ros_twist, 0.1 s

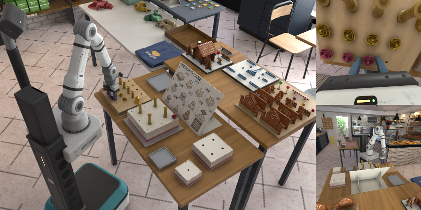R 415 28 45, 1 0 -100, -14 -99 0, 44. Base. Camera -712 -1072 1330, 63 41 -66, 55 -84 1

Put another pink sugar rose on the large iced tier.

twist: {linear: {x: 0.003, y: 0.001, z: -0.002}, angular: {x: 0.00, y: 0.00, z: 0.00}}
gripper: {position: 0.038}
cmd_vel: {linear: {x: 0.000, y: 0.000}, angular: {z: 0.00}}
